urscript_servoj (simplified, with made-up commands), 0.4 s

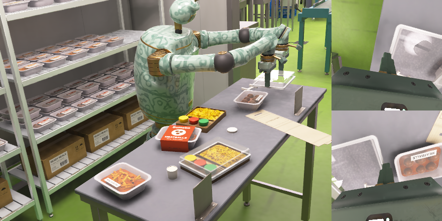R joints 107 6 -85 69 -129 118 35, 570 0 78, 0 0 -100, -19 -98 0, 0. L joints 102 32 -78 76 130 -126 -102, 608 211 78, 0 0 -100, -18 -98 0, 0. Torso joints 219. Base. Camera 841 -1814 721, -39 84 -38, 92 38 -9
right: servoj([1.8635, 0.1009, -1.4858, 1.2106, -2.2472, 2.0629, 0.6064])
right: rq_move(255)
left: servoj([1.7840, 0.5627, -1.3612, 1.3332, 2.2772, -2.1983, -1.7869])
left: rq_move(255)
set_torso([0.219])
set_base([0.000, 0.000, 0.0000])

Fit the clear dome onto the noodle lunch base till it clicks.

right: servoj([1.8640, 0.3694, -1.4764, 1.5526, -2.2195, 2.0789, 0.6174])
left: servoj([1.8292, 0.5112, -1.4290, 1.5350, 2.3203, -2.1358, -1.5018])
set_base([0.000, 0.000, 0.0001])
